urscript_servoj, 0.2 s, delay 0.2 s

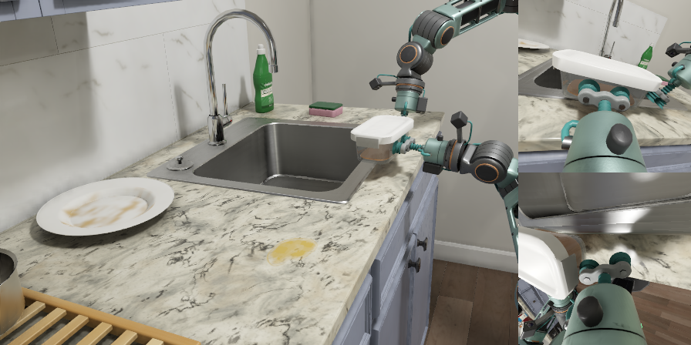R joints 117 36 57 101 43 -25 154, 559 -142 962, 6 43 -90, 17 -89 -41, 40. L joints 25 2 112 114 -69 31 -19, 537 -24 980, 99 -15 7, -15 -99 -1, 0. Torso joints 647. Camera 333 1026 1340, 44 -82 -37, -89 -45 -7
servoj([2.0466, 0.6205, 1.0026, 1.7672, 0.7557, -0.4333, 2.6809]) # right
rq_move(0) # right
servoj([0.4302, 0.0430, 1.9491, 1.9955, -1.2034, 0.5422, -0.3240]) # left
rq_move(255) # left
set_torso([0.647])

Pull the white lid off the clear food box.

servoj([2.0829, 0.6161, 1.0156, 1.7638, 0.7766, -0.4671, 2.6963]) # right
servoj([0.4326, 0.0489, 1.9481, 1.9971, -1.1946, 0.5458, -0.3126]) # left
